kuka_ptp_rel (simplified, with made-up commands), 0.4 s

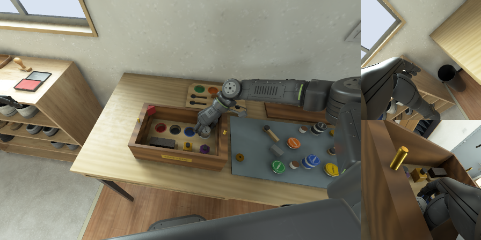R joints 78 47 -108 88 124 -53 -86, 460 -167 927, 0 0 -100, -29 96 0, 49, tips 12 9 104, 20 70 106, 5 70 105, -8 34 55, -18 33 50. L joints 122 86 -129 93 99 -47 -13, 500 480 1091, 0 0 -100, -97 26 0, 81, tips 13 10 103, 18 -89 104, 3 -90 105, -11 -90 102, -24 -88 86. Torso joints 834. Base. Head -9 54. Camera 126 -10 1494, 57 -9 -81, -15 -99 0

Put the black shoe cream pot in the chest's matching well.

R: PTP_REL {A1 6.85, A2 4.02, A3 0.96, A4 6.36, A5 0.07, A6 -4.10, A7 5.84}
R: GRIP(50.1)
L: PTP_REL {A1 0.13, A2 0.06, A3 0.09, A4 0.04, A5 -0.04, A6 -0.22, A7 0.03}
SET_torso({t1 -1.1})
